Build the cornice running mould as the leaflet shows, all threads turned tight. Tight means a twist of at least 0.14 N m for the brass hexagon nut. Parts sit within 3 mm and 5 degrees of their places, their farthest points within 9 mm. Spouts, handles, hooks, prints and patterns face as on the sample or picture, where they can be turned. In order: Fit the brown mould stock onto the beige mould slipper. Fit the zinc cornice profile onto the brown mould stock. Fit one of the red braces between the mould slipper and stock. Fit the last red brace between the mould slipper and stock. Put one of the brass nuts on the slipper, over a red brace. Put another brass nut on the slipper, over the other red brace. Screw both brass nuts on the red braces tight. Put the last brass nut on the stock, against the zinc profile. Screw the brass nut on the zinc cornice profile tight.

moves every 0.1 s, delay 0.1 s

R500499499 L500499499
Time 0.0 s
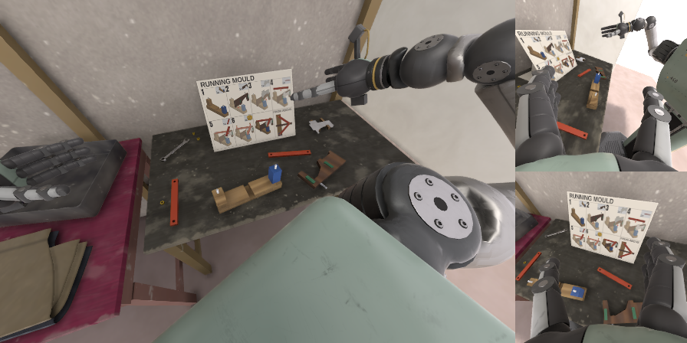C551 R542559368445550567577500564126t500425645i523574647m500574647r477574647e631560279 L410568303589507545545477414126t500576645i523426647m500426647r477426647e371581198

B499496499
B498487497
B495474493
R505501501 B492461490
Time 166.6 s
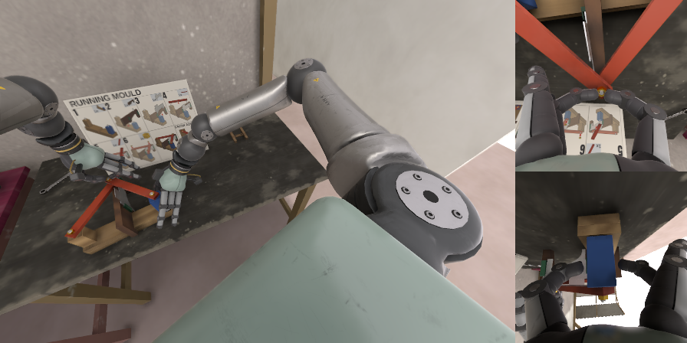C552 R419631319440571464552501414047t500466629i523598633m500531631r477602629e532550356 L379619332500600500407500463008t500514628i523414642m500489630r477419643e401528260

Lm500509495
hold
hold
Rm500499500 L501500498500497500500m500508495
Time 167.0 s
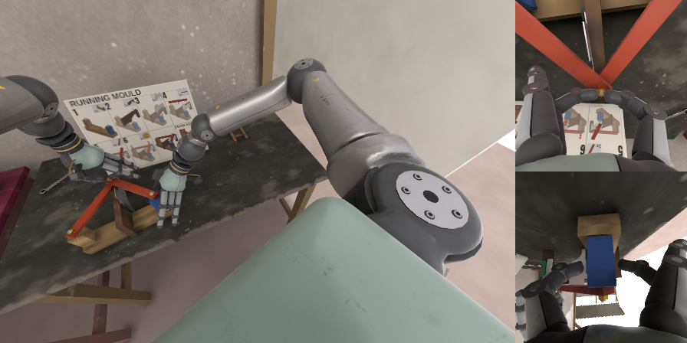C552 R419631319440571464552501414047t500466629i523598633m500531631r477602629e532550356 L379619332500600500407500464007t500514628i523413642m500489630r477422645e401528260

Rt500504500m500496500 L501501498500493500500t500498499i500499499m500504498
Rt500507500m500495500 L501501498500488500500t500501500i500499500m500500501
Rt500509500m500495500 L501501498500483500500m500499500
Rm500495500 L500501498500469500500t500501500i500499499
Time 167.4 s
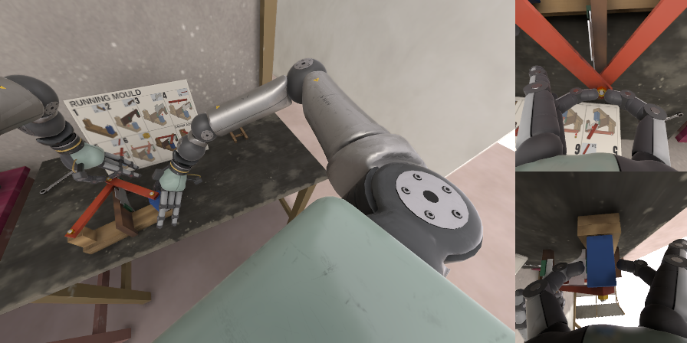C552 R419631319440571464552501414040t500470629i523598633m500528631r477602629e532550356 L379619332500600500412500452008t500514628i523414642m500489630r477422645e401530261

Rm500496500 L500501498500454500500t500502500m500498500
Rt500505497i500503497m500489495r500498502 L500501498500447500500t500503500m500497500r500498499
Rt500515491i500501499m500474484r500496504 L500500497500447500500t500504500i500498499m500496500e501508503
Rt500524484i500498502m500463470r500494505 L500499498501447500500t500504500m500496500e502501502
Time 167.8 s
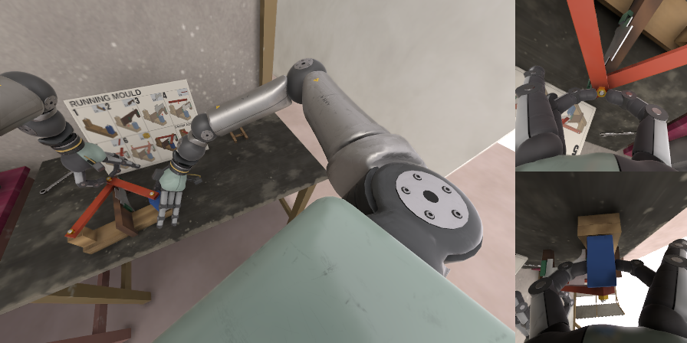C552 R419631319440571464552501414031t500475629i523598633m500524630r477602630e532550356 L379620332500600500461500408013t500516628i523414642m500486631r477421645e400534261

Ri500496503m500465473r500494505 L500499498501446500500t500502500i500495497m500498500r500494497e502501502
Rt500523487i500495504m500465476r500494505 L501499498500446499500i500491494r500487493e503504503
Rt500520489i500495504m500468480r500494505 L501499498500446499500t500499501i500489492r500484490e504503504
Rt500517491i500495504m500471483r500493505 L501500498500446500500r500485490e503504503
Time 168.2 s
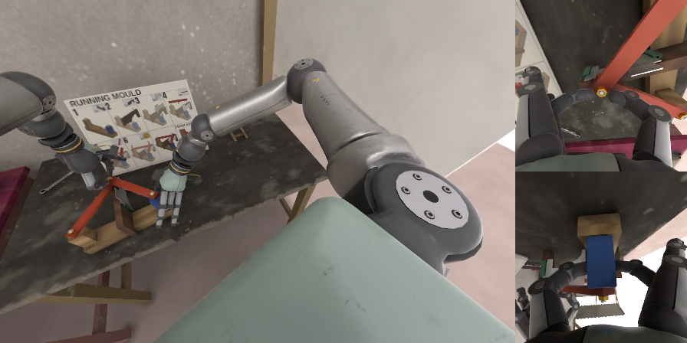C552 R419632319440571464552501414030t500476628i523593637m500524630r477596635e532550356 L378620332500600500538500408018t500519628i523407637m500483631r477413640e400533261

Rt500513493m500476487 L501499498500450500500i500493494r500489491
Rt500510495m500481491r500496503 L500499497500468500500i500495496r500492494
Rt500507497m500486494r500496503
Rt500505498m500488496 Li500498498r500497498
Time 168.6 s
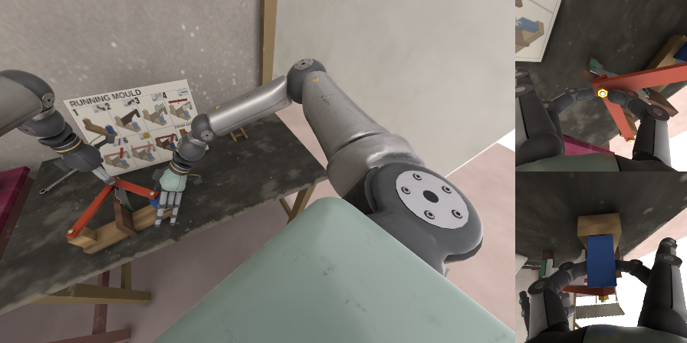C552 R419631319440571464552501414030t500476628i523588641m500523630r477589640e532550356 L378620332500600500583500444017t500518629i523399631m500483631r477399630e400535262

Rm500489496r500499500
Rt500505498m500490496r500501499 L501499498t500499500m500502500
L502499498501503500500t500495500m500505500
Rr500498501 L502499499501506500500i500497497
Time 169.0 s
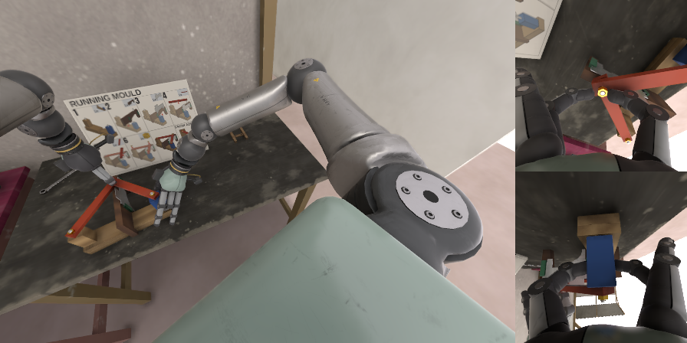C552 R419631319440571464552501414031t500475629i523587641m500523630r477587641e532550356 L378620332500600500583500444017t500518629i523400632m500483631r477397629e400535262

L501498498500511500500t500497498i500497497m500504498
Rt500506497m500489495r500496502 L501499498500517500500t500490493i500499499m500516489r500502502
Rt500507497m500488495r500497502 L501499499500531500500t500483487i500502502m500526479r500505505
Rr500497502 L501500499500545500500t500485489i500504503m500523483r500508506e506491502
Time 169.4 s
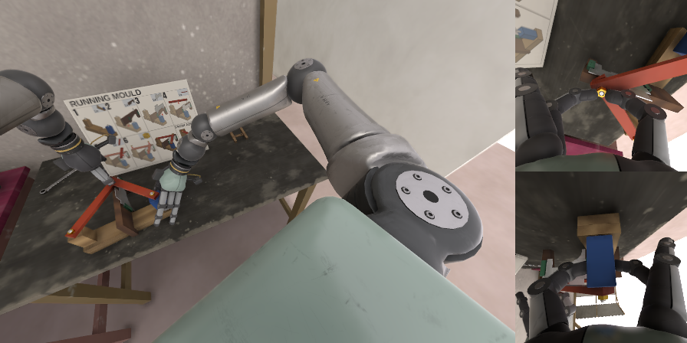C552 R419631319440571464552501414031t500475629i523587641m500523630r477585642e532550356 L379619332500600500573500431009t500514628i523401632m500488629r477398630e400534261

Rm500487495r500497501 L501500498500552501500t500483489i500505504m500525483r500507506
Rt500508497r500499500 L502500498500554501500i500505504m500525482r500506505
L502500498500554500500i500506504m500525483r500507505e504499503
Rr500498501 L502500498500554500500t500486491m500522486r500506504e502504503
